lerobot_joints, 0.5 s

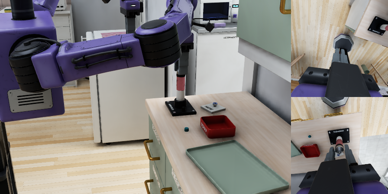R joints 102 27 93 90 -38 -121 -70, 508 -70 140, 1 0 -100, 7 100 0, 34. L joints 152 41 53 114 -15 -102 87, 403 157 216, 0 0 -100, 0 -100 0, 5. Torso joints 774. Base. Camera 90 -1077 467, 26 89 -36, 96 -29 -2
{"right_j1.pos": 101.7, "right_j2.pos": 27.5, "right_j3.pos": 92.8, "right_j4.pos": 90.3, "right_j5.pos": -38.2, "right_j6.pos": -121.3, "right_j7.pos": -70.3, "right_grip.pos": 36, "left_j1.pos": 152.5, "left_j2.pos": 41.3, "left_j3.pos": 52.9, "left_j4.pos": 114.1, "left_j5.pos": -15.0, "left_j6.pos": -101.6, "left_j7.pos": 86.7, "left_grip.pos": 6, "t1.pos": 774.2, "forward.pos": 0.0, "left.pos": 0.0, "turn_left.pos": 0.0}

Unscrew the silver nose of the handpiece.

{"right_j1.pos": 114.8, "right_j2.pos": 26.3, "right_j3.pos": 76.6, "right_j4.pos": 90.1, "right_j5.pos": -34.0, "right_j6.pos": -106.9, "right_j7.pos": -8.3, "right_grip.pos": 36, "left_j1.pos": 152.4, "left_j2.pos": 41.3, "left_j3.pos": 52.9, "left_j4.pos": 114.1, "left_j5.pos": -15.1, "left_j6.pos": -101.5, "left_j7.pos": 86.7, "left_grip.pos": 0, "t1.pos": 774.7, "forward.pos": 0.1, "left.pos": 0.0, "turn_left.pos": 0.0}
